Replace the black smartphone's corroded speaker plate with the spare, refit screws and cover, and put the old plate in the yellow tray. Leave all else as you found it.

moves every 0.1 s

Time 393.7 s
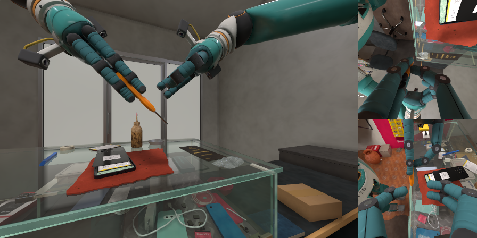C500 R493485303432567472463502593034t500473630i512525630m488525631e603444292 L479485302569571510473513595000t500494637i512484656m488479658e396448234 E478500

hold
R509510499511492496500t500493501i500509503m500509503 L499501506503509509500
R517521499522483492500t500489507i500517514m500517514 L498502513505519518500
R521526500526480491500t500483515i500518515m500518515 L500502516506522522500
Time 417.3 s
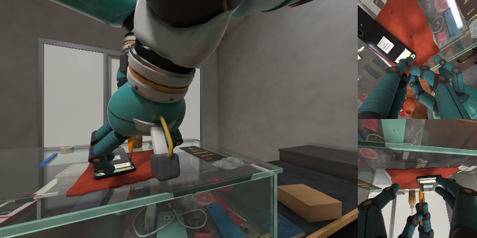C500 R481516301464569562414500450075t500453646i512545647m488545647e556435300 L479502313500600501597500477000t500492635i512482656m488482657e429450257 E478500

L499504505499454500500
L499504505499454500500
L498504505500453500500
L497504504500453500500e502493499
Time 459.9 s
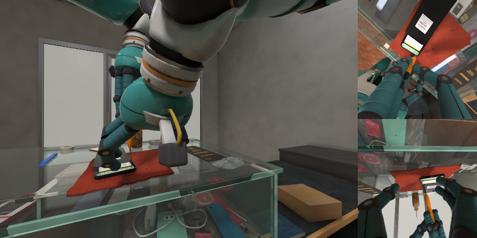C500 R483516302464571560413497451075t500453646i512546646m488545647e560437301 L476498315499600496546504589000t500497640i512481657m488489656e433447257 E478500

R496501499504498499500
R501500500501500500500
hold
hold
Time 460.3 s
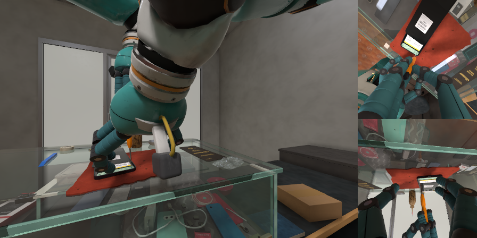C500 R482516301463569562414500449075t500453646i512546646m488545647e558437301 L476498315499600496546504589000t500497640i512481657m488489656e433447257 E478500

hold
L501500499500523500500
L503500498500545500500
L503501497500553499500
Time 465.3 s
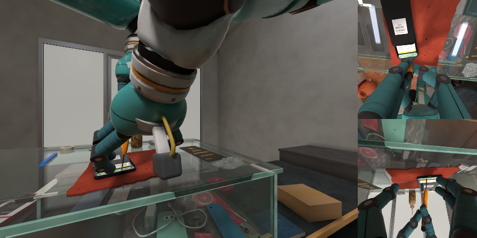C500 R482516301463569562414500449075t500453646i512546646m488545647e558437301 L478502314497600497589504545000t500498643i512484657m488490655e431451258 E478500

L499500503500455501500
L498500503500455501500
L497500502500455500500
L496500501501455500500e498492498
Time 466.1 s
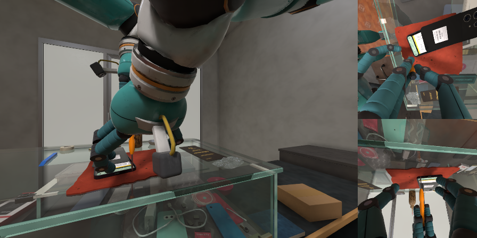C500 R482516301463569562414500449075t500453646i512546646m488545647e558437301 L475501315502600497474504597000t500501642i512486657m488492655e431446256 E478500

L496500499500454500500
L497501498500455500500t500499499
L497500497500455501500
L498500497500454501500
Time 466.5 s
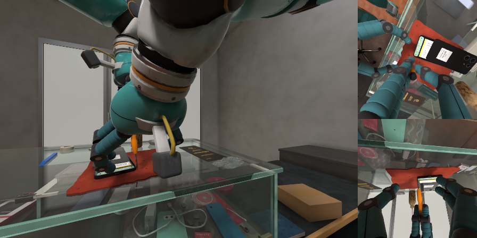C500 R482516301463569562414500449075t500453646i512546646m488545647e558437301 L474501314503600498419504558000t500501642i512486657m488492655e429443254 E478500

L499500497500455500500i500501500
L498500497500458500500t500499499
L499500498500473500500
hold
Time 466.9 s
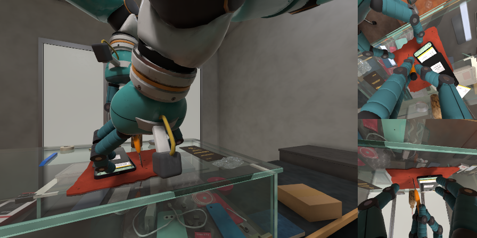C500 R482516301463569562414500449075t500453646i512546646m488545647e558437301 L473501314504600500401504513000t500502642i512486657m488493655e428440252 E478500

hold
hold
R516496504490507503500t500506494i500491491m500492491 L500492500
R532493507481514506500t500510489i500488487m500488486 L498484501502503499500
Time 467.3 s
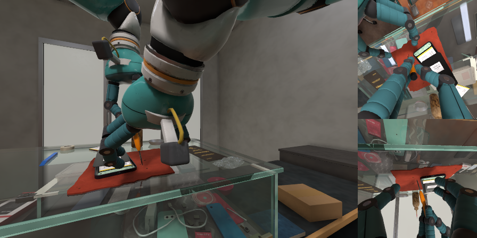C500 R487514303466574558410493456065t500457643i512539642m488539642e563437301 L473499314504600501401504513000t500502642i512486657m488493655e428439252 E478500

R540491508478517508500t500512485i500488486m500488486 L495481505509509497500
R539492507478517508500t500510489i500489492m500490492 L490484507515516495500
R532489507477517508500t500507494i500490496m500490496 L486485508517519493500
R525486507477518508500i500492499m500492499e546501483 L486485508518520492500
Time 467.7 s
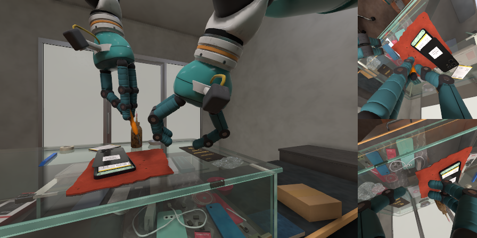C500 R502510306469587539405472487038t500470629i512526631m488526631e589438297 L469492317515597520407506537000t500502642i512486657m488493655e418437246 E478500

R515483505477518509500t500503500e530500485 L491487504518520493500
R506481504475519509500t500505500 L497488497518520493500
R499480503474520509500t500501500i500498500m500498500 L505491489517519493500
R494479502474520509500t500501499i500496499m500496499 L510494483516519493500
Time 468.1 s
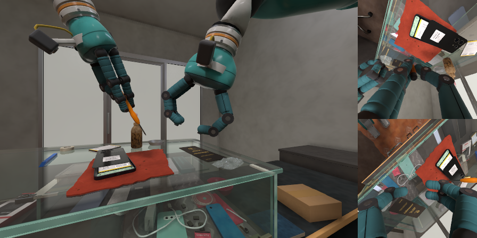C500 R504503307466593514411463527031t500473629i512522631m488522631e599439292 L470487315533587538423501564000t500502642i512486657m488493655e404441237 E478500

R493477501474520509500t500501500i500499500m500499500 L514494480517519493500
R493476501474519509500t500505499i500497499m500497499 L515494479517519493500
R493478501475519509500t500503500i500502500m500502500 L515495479516519493500e479512481
R493478501475519509500 L514496481515517494500e482513484
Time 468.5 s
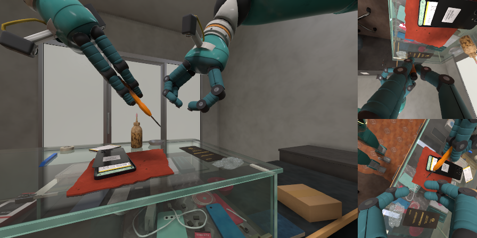C500 R500492306454588490430471565027t500477629i512521630m488521630e600440292 L476484306553571546444489582000t500502642i512486657m488493655e393446228 E478500

R493478501475519509500 L509497488510511496500e489510491
R493477501475519509500
R493477501475520509500
R493481501476519509500e506502497 L500500500
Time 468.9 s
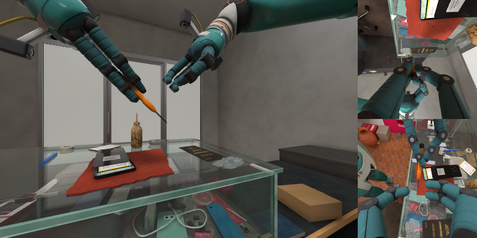C500 R497482306439575475456494590028t500476629i512522630m488522630e602442292 L478483304557567547449485584000t500502642i512486657m488493655e390448225 E478500

R491495498485511506500
R488507496
R486514495
R487514495
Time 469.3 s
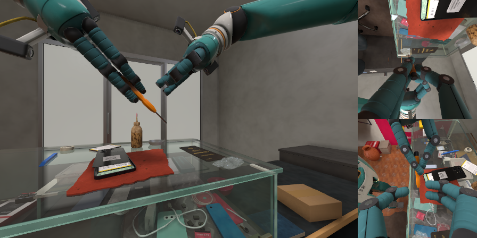C500 R491485304435570472462500592028t500476629i512522630m488522630e601443293 L478483304557567547449485584000t500502642i512486657m488493655e390448225 E478500

R493509497
hold
hold
hold
hold
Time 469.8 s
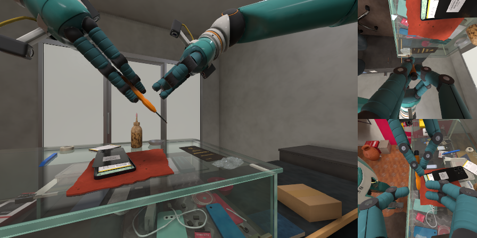C500 R490486304435570473461500592028t500476629i512522630m488522630e600444294 L478483304557567547449485584000t500502642i512486657m488493655e390448225 E478500

R508510501510492496500t500491501i500509500m500509500 L500502506499509508500
R517521503521484492500t500487506i500517510m500517510 L500502511499518517500
R522525504525481491500t500483513i500521516m500521516 L502502512499521520500
R522525504525481491500t500485514 L501502512499521520500
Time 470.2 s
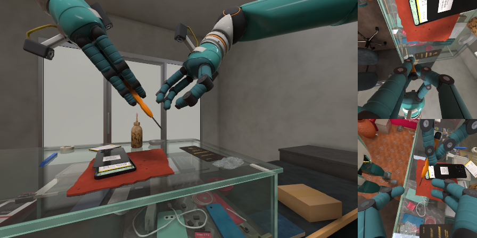C500 R497494305446581480444482581057t500464636i512539640m488538640e601443294 L478484308551579534471478593000t500502642i512486657m488493655e397447234 E478500

R521524503524481491500m500507506 L501502512499521520500
R521525503525481490500e505496495 L501502512499521521500
R519524503525481491500e506495494 L501503512499521521500
R516522502525481491500 L501503511499521520500t500499499
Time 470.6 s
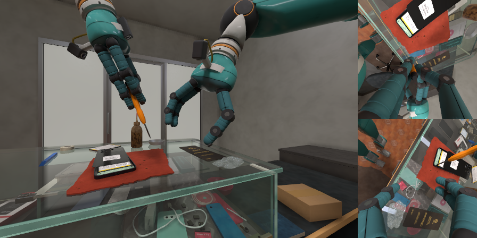C500 R506505307460591499421466550074t500454646i512545646m488546646e603442292 L478486313533593519509477597000t500502642i512486657m488493654e411444245 E478500

R508518500523482491500t500499500 L502503510499521520500
R498515498522483492500t500499500 L501506509499520519500
R488511496521484492500 L500508508500515515500
R482507495520485493500 L500509506500509510500t500499499
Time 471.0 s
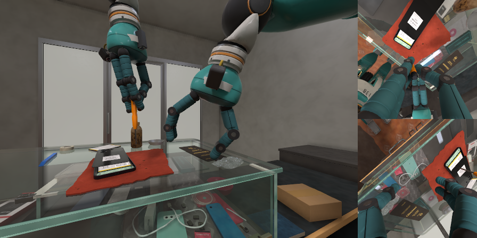C500 R506511307468592521408464515075t500453645i512545646m488546646e599441293 L478489316511599511542485590000t500502642i512486657m488493654e424442252 E478500

R478505494519486493500 L500512504500504505500
R476504493520485493500 L500515502
R475504493520485493500 L500516501
R475505493519485493500e459491508 L499515500
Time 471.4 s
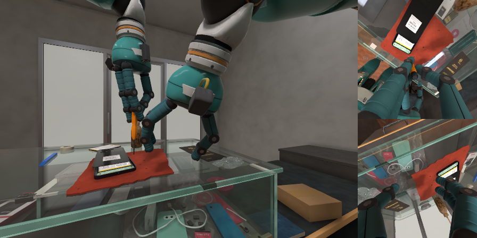C500 R496513305469586541405474483075t500453645i512545646m488546646e583437298 L478495318507599511545487588000t500503642i512486657m488494654e426445254 E478500

R476505494519485493500e456492505 L500509500
R476505494520485493500 L500503500
R476505493520485493500
R478504494518486494500
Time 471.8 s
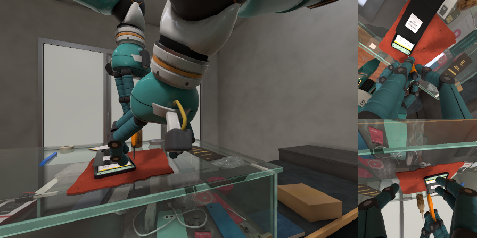C500 R485515302466574557410492457075t500453645i512545646m488546646e564435300 L478497317507599511545487588000t500503642i512486657m488494654e425445254 E478500

R487503496511491496500
R496501499504497499500
hold
hold
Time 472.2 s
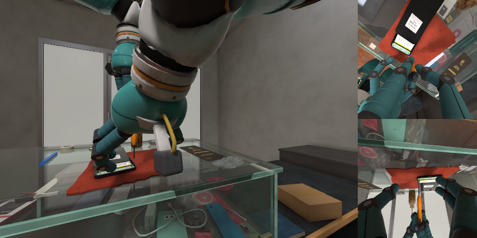C500 R482515302463569562414500449075t500453645i512545646m488546646e558435300 L478497317507599511545487588000t500503642i512486657m488494654e425445254 E478500

hold
hold
R517500507491507503500t500506494i500491490m500491491 L492493501501493493500
R534499514483514506500t500511489i500488486m500488486 L485487502501485487500
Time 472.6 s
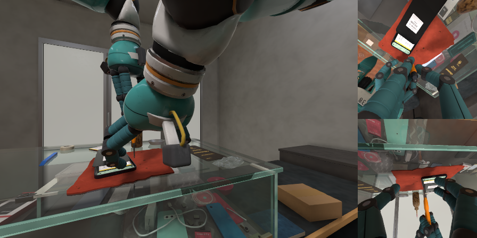C500 R487515304466574558411493456064t500457642i512539641m488539642e562436301 L475495318513598513538483591000t500503642i512486657m488494654e423446253 E478500

R541499517479516507500t500513485i500488486m500488486e565503494 L481484503501481485500
R540499517479516507500t500510489i500490492m500490492e564506490 L482484502501481485500
R536497516479516508500t500507494i500490497m500490497e557508486 L485485500501482485500
R533496514479517508500i500494499m500494499e550507484 L487487499501482485500
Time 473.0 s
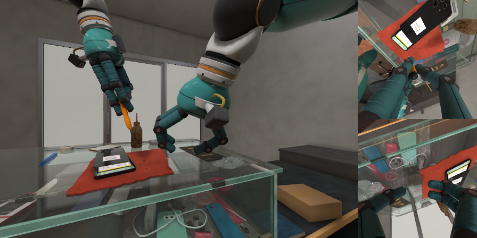C500 R503515311469586541405473484037t500471629i512526631m488526631e589438297 L469488319530593520506477597000t500503642i512486657m488494654e411446246 E478500

R521489509478517508500t500503500i500495500m500495500e534502485 L495490494501483486500
R509482505475519509500t500505501 L502492489501484487500
R498476500474520509500t500505500i500500499m500500499 L508494485500485488500
R492474497474520509500t500507499i500499499m500498499 L512497483500485488500
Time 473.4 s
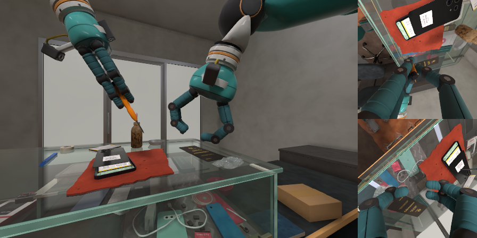C500 R506507312466593516410463524030t500476629i512523630m488523630e600439292 L471485314542586530478477595000t500503642i512486657m488494654e402447239 E478500

R490472496474520509500t500499500i500499500m500499500 L514497482501485488500
R490472496473520509500t500501499i500496500m500496499 L514497482501485488500
R490473496473520510500t500498500i500501500m500500501 L515497482500485488500e489492482
R490473496474520510500t500501500i500501500 L514497483500486489500
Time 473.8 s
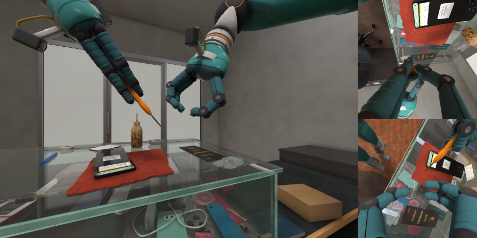C500 R501495309455589491429470564027t500476629i512521630m488521630e600439292 L477483306548577541454482587000t500503642i512486657m488494654e396445231 E478500

R491473496474520510500t500500501i500501501 L508497489500492493500
R491473496473520510500m500501500
R490473496473520509500e505502498
R490477496476518509500e505499496
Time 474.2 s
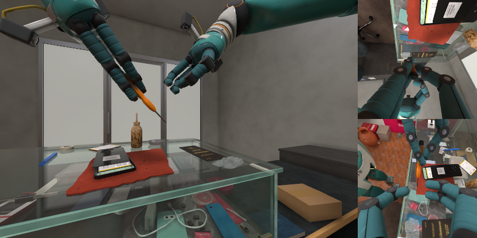C500 R497482307439575475455494589028t500477630i512522631m488522631e602441292 L479483304550575544449484585000t500503642i512486657m488494654e394444228 E478500

R489491495485512506500e502501499 L501500500
R488506495
R487514495
R487514495
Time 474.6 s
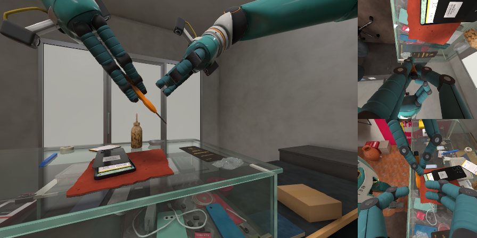C500 R491485304435571473462501592028t500477630i512522631m488522631e601442293 L479483304550575543449485585000t500503642i512486657m488494654e395444228 E478500

R492508497
R498503499
hold
hold
